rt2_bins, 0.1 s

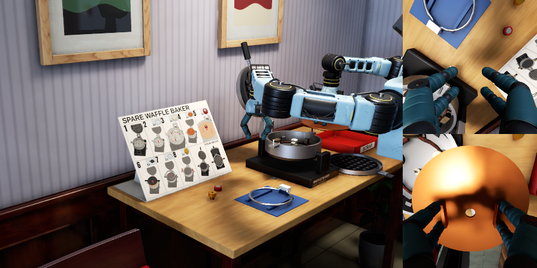R 430 -124 205, 2 1 -100, -1 -100 -1, 84, tips 18 -50 131, 19 51 131, -19 51 132, -19 -50 131. L 524 200 186, 0 0 -100, 79 62 1, 36, tips 18 26 131, 19 -26 131, -19 -26 131, -19 26 131. Base. Camera -495 1502 664, 68 -68 -28, -71 -71 1

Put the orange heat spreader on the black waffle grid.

0 120 114 118 128 128 128 96 128 128 128 128 128 128 128 128 128 128 128 128 122 111 127 128 128 147 174 128 128 128 128 128 128 128 128 128 128 128 128 128 128 128
